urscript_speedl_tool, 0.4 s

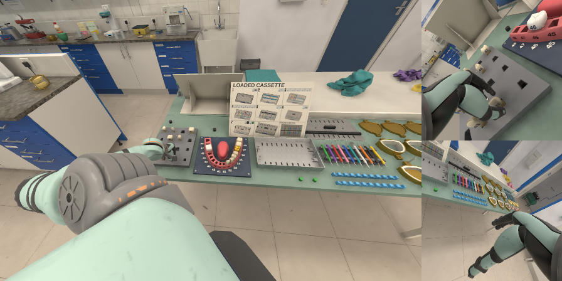R 464 388 -1, 0 100 0, 78 0 62, 81, tips 13 -10 103, 18 89 104, 3 90 105. L -223 606 455, 0 100 0, -10 0 -99, 17, tips 13 -19 105, 13 -60 106, 6 -37 62. Base. Head 52 45. Camera 1429, -4 74 68, 100 5 0

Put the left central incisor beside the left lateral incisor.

speedl(in_tool([0.000, 0.000, 0.000, 0.00, 0.00, 0.00]), a=5) # right
rq_move(0) # right
set_thumb([0.000, 0.000, 0.000]) # right
set_index([0.000, 0.000, 0.000]) # right
set_middle([0.000, 0.000, 0.000]) # right
speedl(in_tool([0.000, 0.000, 0.000, 0.00, 0.00, 0.00]), a=5) # left
rq_move(238) # left
set_thumb([0.000, -0.023, 0.000]) # left
set_index([0.000, 0.026, 0.001]) # left
set_middle([0.000, 0.000, 0.000]) # left
set_base([0.000, 0.000, 0.000])
set_head([0.00, 0.00])
